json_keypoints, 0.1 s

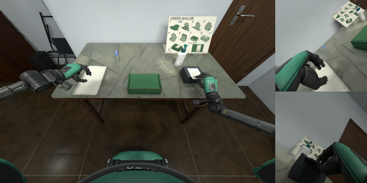R 585 -399 841, 89 0 -46, 46 0 89, 0, tips 15 41 124, 22 53 126, 4 53 125, -13 51 122, -28 49 109. L 532 293 902, 40 -13 -91, -86 30 -42, 26, tips 15 -26 124, 24 -68 126, 6 -67 125, -10 -40 66, -21 -39 59. Base. Head 0 45. Camera 136 0 1282, 61 0 -79, 0 -100 0
{"right": {"points": [478.7, -398.3, 895.9, 580.9, -398.5, 832.3, 590.0, -398.5, 850.0], "thumb": [15.3, 41.4, 124.0], "index": [22.3, 52.7, 125.6], "middle": [4.4, 53.4, 125.0], "ring": [-12.8, 51.4, 122.2], "little": [-27.7, 49.0, 109.3]}, "left": {"points": [484.1, 309.3, 1010.5, 512.5, 300.1, 892.0, 551.9, 286.3, 911.5], "thumb": [15.1, -26.5, 124.3], "index": [24.1, -67.6, 125.8], "middle": [6.5, -67.4, 125.2], "ring": [-9.7, -40.5, 66.2], "little": [-21.4, -39.2, 59.4]}, "base": [0.0, 0.0, 0.000], "head": [0.000, 0.786]}

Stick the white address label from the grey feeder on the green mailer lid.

{"right": {"points": [472.3, -398.7, 896.9, 573.9, -398.4, 832.3, 583.2, -398.5, 850.0], "thumb": [17.1, 61.4, 115.4], "index": [20.3, 40.3, 120.4], "middle": [3.9, 48.4, 122.6], "ring": [-11.9, 46.6, 120.4], "little": [-27.8, 48.8, 109.3]}, "left": {"points": [484.3, 309.1, 1010.3, 512.7, 299.9, 891.8, 552.1, 286.0, 911.3], "thumb": [15.0, -26.6, 124.3], "index": [23.8, -68.3, 125.3], "middle": [6.2, -67.5, 125.0], "ring": [-9.7, -40.5, 66.3], "little": [-20.7, -38.7, 59.4]}, "base": [0.0, -0.1, 0.000]}
